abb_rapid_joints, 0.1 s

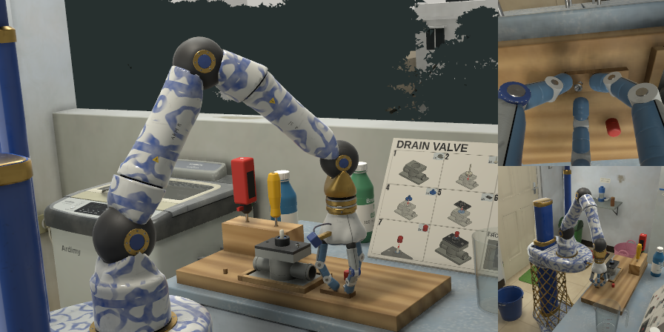R joints 7 25 -19 112 12 45 -100, 454 -157 937, 1 1 -100, 39 92 1, 21, tips 0 -19 147, 16 9 147, -16 9 146. Torso joints 543. Base. Camera -616 -1197 1491, 62 76 -20, 76 -64 -7
MoveAbsJ [6.7,25.3,-18.7,111.7,12.4,44.6,-99.7], vmax, fine, tool0;
g_MoveTo 21.2;
Set_thumb [0.0,-18.9,146.6];
Set_index [15.9,9.5,146.9];
Set_middle [-16.0,9.2,146.4];
Set_torso [543.4];
Set_base [0.0,0.0,0.0];

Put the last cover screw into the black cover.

MoveAbsJ [6.6,25.2,-18.8,111.7,12.4,44.6,-99.6], vmax, fine, tool0;
g_MoveTo 19.7;
Set_thumb [0.0,-18.6,146.7];
Set_index [13.9,8.5,146.9];
Set_middle [-15.0,9.2,146.4];
Set_base [0.2,0.0,0.0];
